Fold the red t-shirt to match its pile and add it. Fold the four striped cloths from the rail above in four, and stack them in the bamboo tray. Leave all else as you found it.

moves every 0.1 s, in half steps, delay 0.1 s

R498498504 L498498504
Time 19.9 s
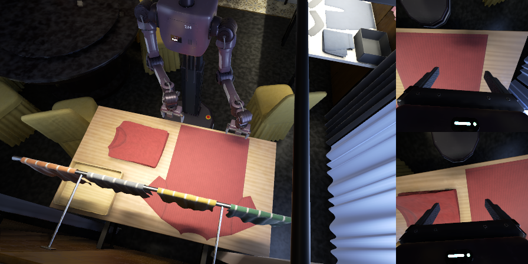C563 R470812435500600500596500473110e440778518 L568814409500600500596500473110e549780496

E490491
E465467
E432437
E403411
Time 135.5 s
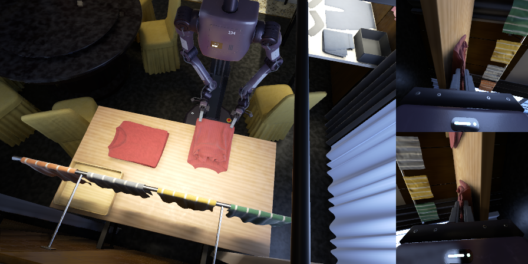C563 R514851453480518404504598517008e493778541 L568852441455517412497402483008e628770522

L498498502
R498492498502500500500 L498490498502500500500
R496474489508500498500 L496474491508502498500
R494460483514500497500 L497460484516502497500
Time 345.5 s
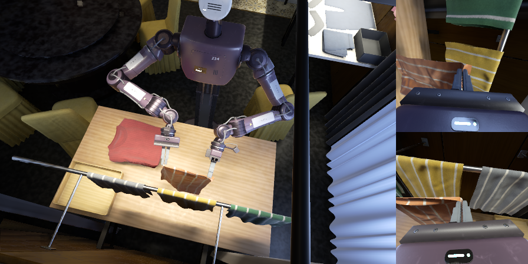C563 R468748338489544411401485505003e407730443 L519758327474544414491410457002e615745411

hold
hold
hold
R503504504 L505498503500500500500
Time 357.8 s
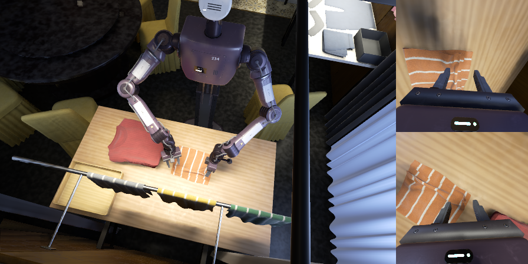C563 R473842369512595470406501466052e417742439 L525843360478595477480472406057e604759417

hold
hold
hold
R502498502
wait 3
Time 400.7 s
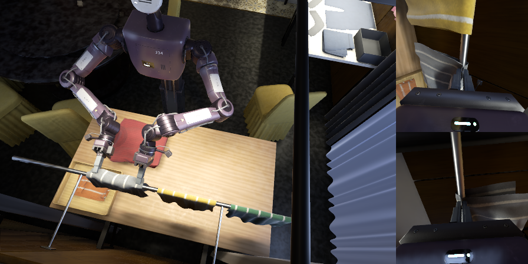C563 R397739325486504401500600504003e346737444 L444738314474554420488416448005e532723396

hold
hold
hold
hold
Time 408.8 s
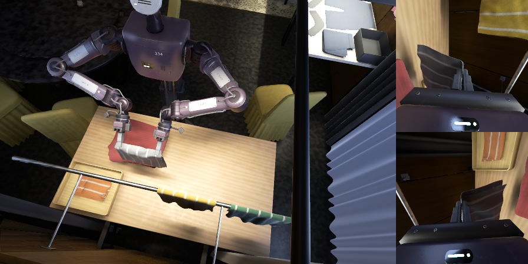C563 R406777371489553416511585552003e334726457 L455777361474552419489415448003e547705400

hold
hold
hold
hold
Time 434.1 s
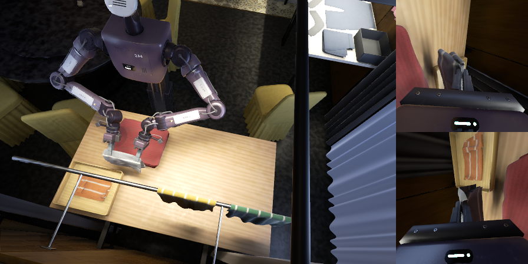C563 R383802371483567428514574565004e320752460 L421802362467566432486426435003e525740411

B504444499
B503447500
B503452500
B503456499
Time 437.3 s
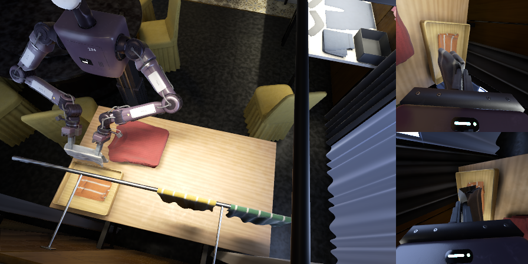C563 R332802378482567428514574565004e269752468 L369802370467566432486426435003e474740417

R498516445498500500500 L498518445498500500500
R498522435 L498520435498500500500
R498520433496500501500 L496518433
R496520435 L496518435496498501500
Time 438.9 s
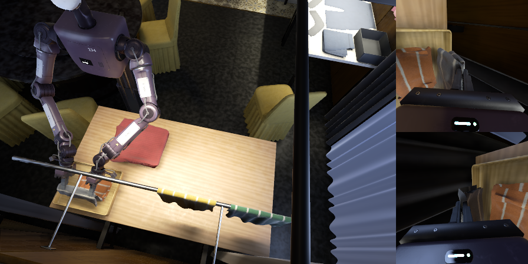C563 R326823325482562424513578561004e299759445 L363823317467562428487422439003e445747407

hold
R499494504
hold
hold
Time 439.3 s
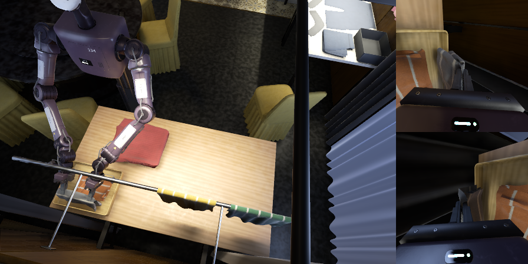C563 R325825321482562424513579560004e303758442 L362825313467561428487421440003e440748407

hold
hold
hold
hold
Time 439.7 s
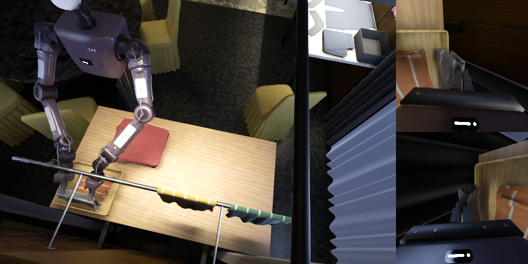C563 R325825321482562424513579561004e303758442 L362825313467561428487421440003e440748407

hold
hold
hold
hold
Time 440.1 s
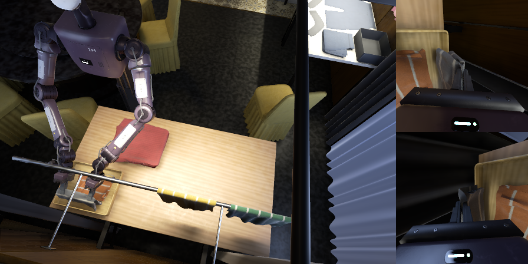C563 R325825321482562423513579560004e303758442 L362825313467561428487421440003e440748407

hold
hold
hold
R497510507 L499512506
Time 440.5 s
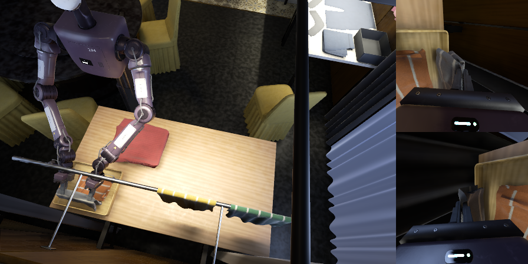C563 R325825321482562424513579561004e303758442 L362825313467561428487421440003e440748407

R496524509 L498526509
R496530511 L494530511
R496528511 L496526509
R497524513500500498500 L499524513502500500500
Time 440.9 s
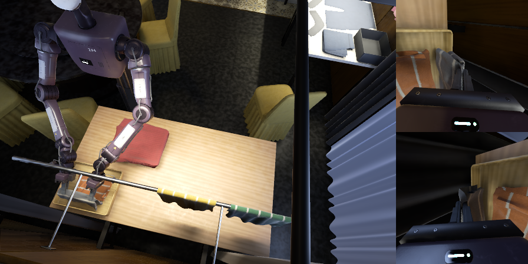C563 R324830322482562424513579560004e305759442 L362830314467561428487421440003e437750408

R501518512502500498500 L503518512504500499500
R503516512504500499500 L503516512504500499500
R503516514506500499500 L503516514503500497500
R503518522508500498500 L505516521505500497500
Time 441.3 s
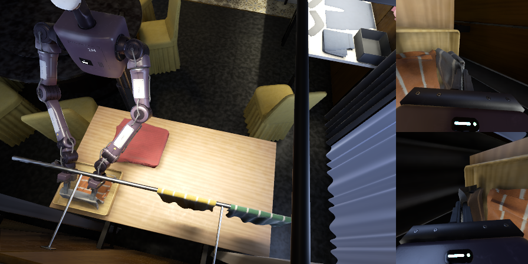C563 R324835324482563424513578562004e307759442 L362835316467562429487423438003e435752409

R504518530510500498500 L506518527509498496500
R505516534510500498500 L507518531511498495500
R505514532510500498500 L507516533511498495500
R505518534512500497500 L507516533512498497500
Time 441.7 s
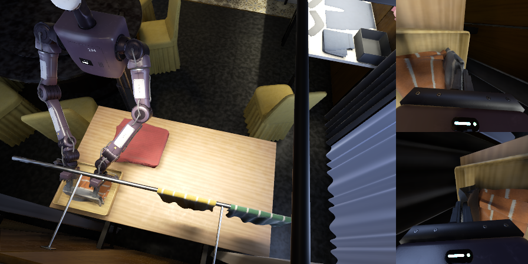C563 R326840329483568429514573567004e305761445 L363840321470568433485427433003e436753410

R505518534514500497500 L507518533511498495500e496498499
R505518534514500497500 L507520533513500495500
R505520534514500497500 L507518533513500495500
R506522536514502497500 L507520533513498495500
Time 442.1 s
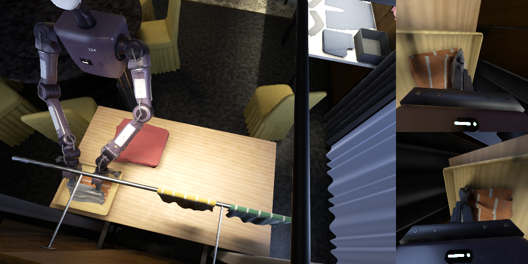C563 R327844336485575436515566574004e304762447 L364844328472575440484434426003e437753411

R507520533516502497500 L507522533515498495500
R505520534516500497500 L508522535515498495500
R505520534516500497500 L508520535515498495500
R505518532516500497500 L507518531515500495500
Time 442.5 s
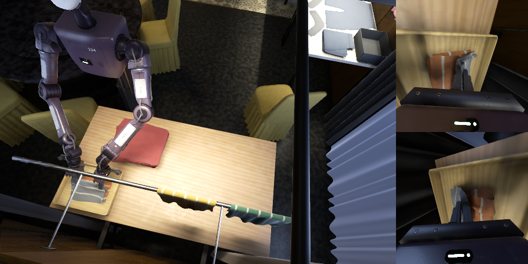C563 R328849343487582445517557581004e304764449 L366849335476582448483443419003e437754411

R506516529514500497500 L506514527513500495500
R506516529514500497500 L506514527513498495500
R506514527514500497500 L506514527511498495500
R503506516 L504508518507500496500
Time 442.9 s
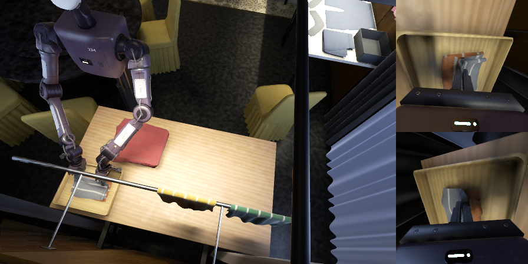C563 R330854350489588454518547586004e305765450 L367854342480588457482453414003e436755412

hold
R499498504
hold
hold
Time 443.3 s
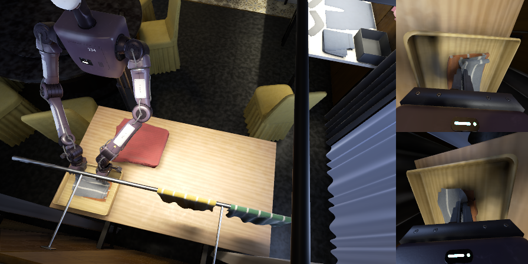C563 R330855351489590457519544588004e305765450 L367855344481589460481456412003e435755412

hold
R500498502500500500510 L500498502500500500510
R500496502500500500505 L500498502500500500506
L500496502
R498498502
R498498502500500500512 L500496502500500500503
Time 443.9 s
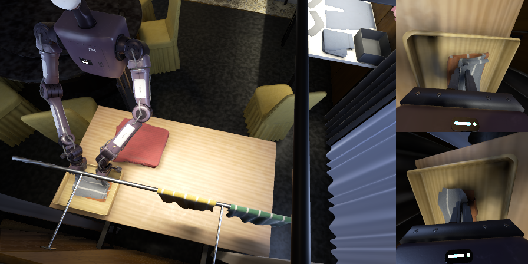C563 R330855351489590457519544588008e305765450 L367855343481589460481456412012e435755412

R501494504 L501496504
R501492506500500500514 L501494506500500500514
R500494508 L502492508
R502494510500500500516 L500492510500500500512
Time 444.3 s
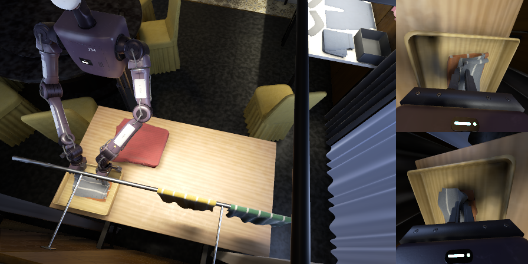C563 R330854352489590457519544588012e305765451 L368854344481590460481456412020e436755412

R504492518 L504494518
R504490526 L506492527
R505490532 L507490533
R507486531500500500504 L505486534498500500504
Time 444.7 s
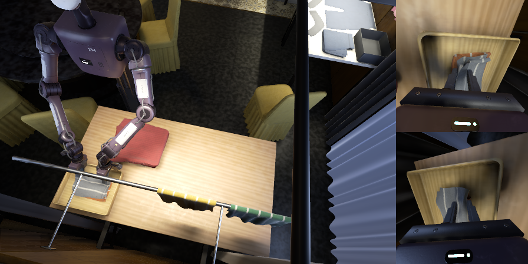C563 R331853356489590457519544588024e302766454 L368853348481590460481456412024e440755413

R504476530496500501500 L506476529494500501500
R504460526490500502508 L506462527490500502508
R505440523482500504500 L505438523484500503500e549482500
R504418520477500505506 L504418520477500505506
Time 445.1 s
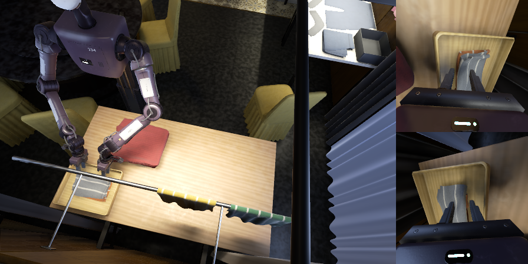C563 R332846362488587453518549585036e296768460 L370846354480587455482451415036e449755414

R505412521475500506500 L505410521475500506500
R505420521477500505500 L503420522477500505500
R501452514486500503500 L501452512484500503500
hold
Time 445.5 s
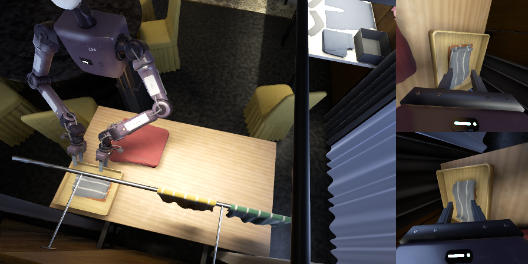C563 R333828366485577438516564576042e283764466 L371828359477577440484436424042e462749415

L500500498
hold
hold
hold
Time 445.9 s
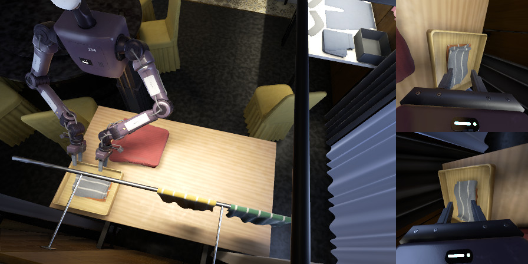C563 R333828366485577438516564575042e282763466 L370828358477576440484436425042e462748415

R501496506
L501498504
hold
hold
R500498502 L498498502
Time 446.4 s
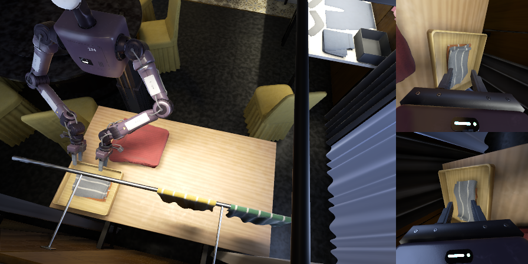C563 R333828366485577438516564575042e282763466 L371828358477576439484436425042e463748415

hold
B500502500
L500498502 B499506500
B499512500
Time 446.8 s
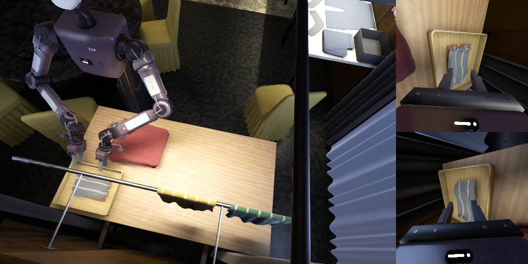C563 R333827366485577438516564575042e283763466 L371827358477576439484436425042e463748415

B499519500
L506498501500500500500 B498525500
B497530500
B497535501
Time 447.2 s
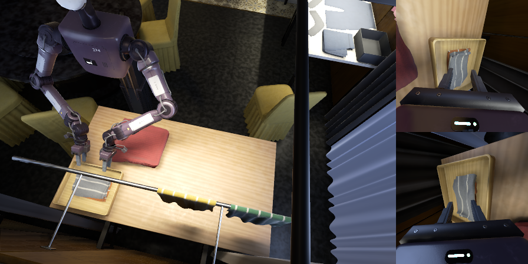C563 R341828365485577438516564575042e290763465 L378827357477576439484436425042e470748414

B496539501
B496544500
B496548500
L504500501 B496552500
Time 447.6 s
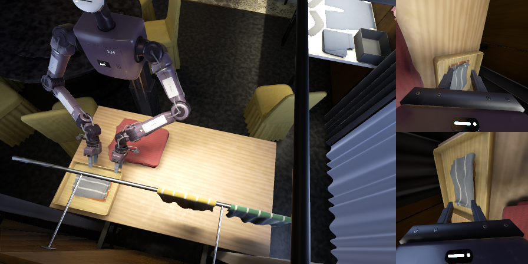C563 R358827363485577438516564575042e308763463 L396827355477576439484436425042e488748412

B495556500
B495559500
B494561500
B494562500
